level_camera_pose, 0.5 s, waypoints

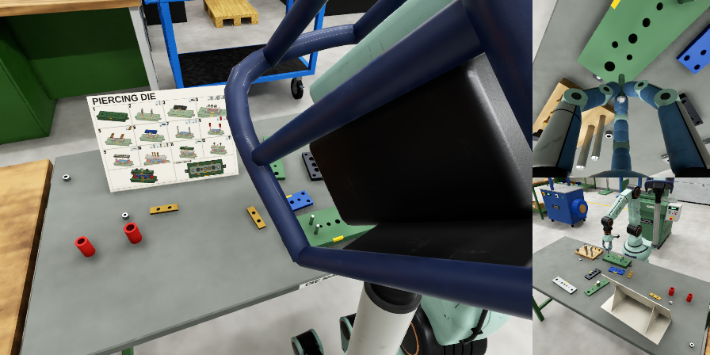R 278 638 551, 1 100 1, -50 0 87, 5, tips 0 -10 146, 10 6 146, -9 5 146. Base. Camera 759, 2 73 69, 100 -3 0
R570659388501600501450500587005t500500500i500500500m500500500 B500500500

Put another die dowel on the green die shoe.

R565667386500600501450499587000t500506497i492495495m508496495
